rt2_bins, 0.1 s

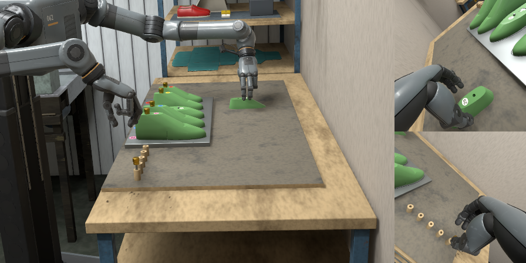R 472 -322 168, 0 0 -100, 94 35 0, 25, tips 16 26 124, 25 68 125, 6 68 124, -13 40 67. L 646 365 64, -1 0 -100, -37 93 0, 57, tips 17 -10 124, 27 -83 125, 6 -83 124, -13 -40 67. Base. Camera 1127 -1660 634, -30 90 -32, 95 30 -4

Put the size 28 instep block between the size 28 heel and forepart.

0 128 128 128 128 128 128 187 128 128 128 128 128 128 128 128 128 128 128 128 128 128 122 128 128 128 119 128 126 128 128 130 128 128 130 128 128 128 128 128 128 128
